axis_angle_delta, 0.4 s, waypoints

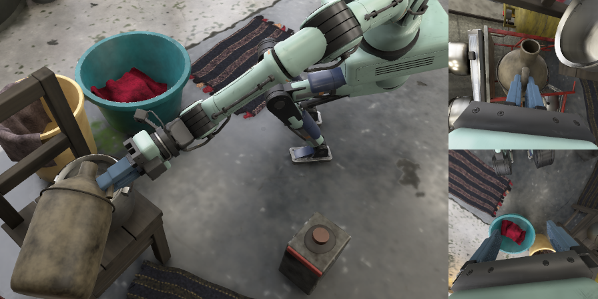R 372 -35 714, 0 0 -100, 0 100 0, 94. L 598 563 583, 83 49 -27, -26 -9 -96, 14. Camera 392 966 1218, -4 -60 -80, -100 5 1

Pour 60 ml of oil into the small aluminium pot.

right position: -0.1 0.0 0.0
left position: 2.6 -2.0 0.2; rotation: 0.88 -0.41 -0.23 1.8; gripper: 0.0
